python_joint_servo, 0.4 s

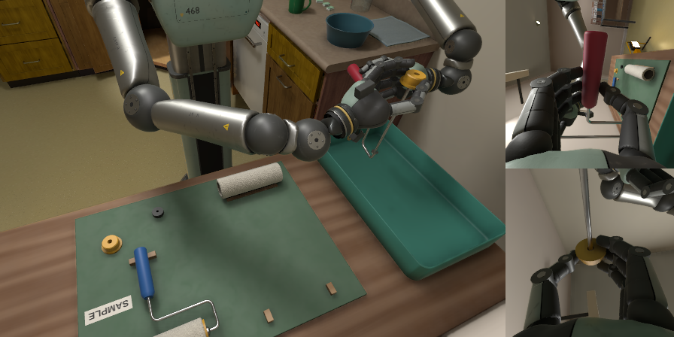R joints 57 2 -49 65 -37 36 -45, 591 253 375, -10 96 27, -99 -11 2, 32, tips 0 -24 145, 23 18 146, 0 26 147, -23 18 146. L joints 86 72 -104 86 -53 91 20, 446 294 276, -24 -97 1, 0 -1 -100, 21, tips 0 22 144, 23 -17 146, 0 -17 146, -23 -17 146. Torso joints 783. Base. Camera 949 -224 677, -62 27 -74, 37 93 3
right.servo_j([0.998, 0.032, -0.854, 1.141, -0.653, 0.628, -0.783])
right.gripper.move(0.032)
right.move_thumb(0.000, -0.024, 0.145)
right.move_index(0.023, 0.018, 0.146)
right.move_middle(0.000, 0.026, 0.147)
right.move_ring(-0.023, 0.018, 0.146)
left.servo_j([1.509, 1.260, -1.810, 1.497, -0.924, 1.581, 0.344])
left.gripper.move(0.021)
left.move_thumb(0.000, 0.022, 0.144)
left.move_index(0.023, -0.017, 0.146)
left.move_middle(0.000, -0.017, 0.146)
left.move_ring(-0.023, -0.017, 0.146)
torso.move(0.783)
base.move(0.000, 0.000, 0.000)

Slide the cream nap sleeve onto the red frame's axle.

right.servo_j([0.987, 0.034, -0.868, 1.127, -0.648, 0.646, -0.800])
right.gripper.move(0.017)
right.move_thumb(0.000, -0.017, 0.143)
right.move_middle(0.000, 0.016, 0.145)
left.gripper.move(0.007)
left.move_thumb(0.000, -0.010, 0.128)
left.move_index(0.023, 0.000, 0.140)
left.move_middle(0.000, 0.000, 0.140)
left.move_ring(-0.023, 0.000, 0.140)
